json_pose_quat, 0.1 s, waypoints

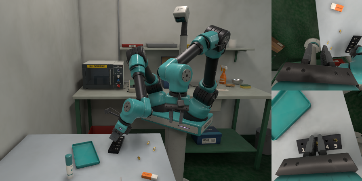R 705 -18 46, 23 -46 -86, -88 -47 1, 10. L 653 286 203, 5 1 -100, 34 -94 0, 28. Camera 1369 606 526, -78 -57 -25, -60 80 1
{"right": {"position": [0.705, -0.018, 0.046], "rotation": [0.144, 0.826, -0.495, 0.227], "gripper": 0.010}, "left": {"position": [0.653, 0.286, 0.203], "rotation": [0.003, -0.984, -0.173, -0.026], "gripper": 0.028}}

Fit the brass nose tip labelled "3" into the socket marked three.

{"right": {"position": [0.705, -0.018, 0.038], "rotation": [0.142, 0.826, -0.495, 0.226], "gripper": 0.000}, "left": {"position": [0.653, 0.286, 0.202], "rotation": [0.000, -0.984, -0.176, -0.022]}}
